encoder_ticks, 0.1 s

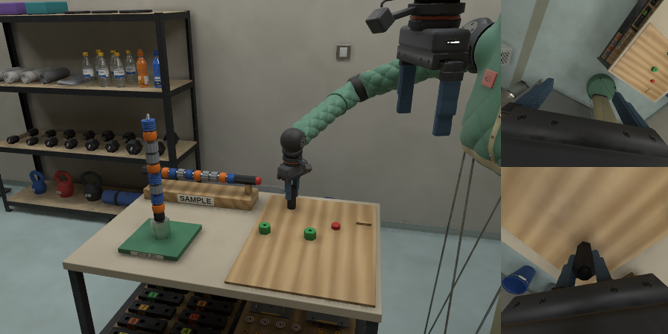R joints 42 61 -67 113 -118 80 -80, 625 -344 842, 0 0 -100, 76 64 0, 29. L joints 142 76 -124 122 108 -98 44, 574 444 1343, 0 0 -100, 0 -100 0, 110. Torso joints 811. Base. Camera 861 1014 1503, -6 -93 -37, -100 7 -2
2524,2741,1291,3337,701,2961,1136,29,3658,2915,642,3440,3280,932,2549,110,811,0,0,2048

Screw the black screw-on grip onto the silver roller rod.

2528,2744,1293,3343,705,2967,1138,15,3658,2915,642,3440,3280,932,2549,110,811,0,0,2048
